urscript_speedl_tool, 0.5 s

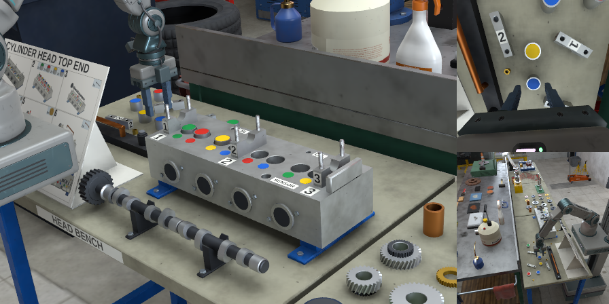R -235 655 1678, 0 100 0, 71 0 71, 50. Base. Camera 712, -4 43 90, 100 9 0

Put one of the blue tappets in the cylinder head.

speedl(in_tool([-0.002, 0.001, 0.042, 0.00, 0.00, 0.00]), a=5)
rq_move(140)
set_base([0.000, 0.000, 0.000])
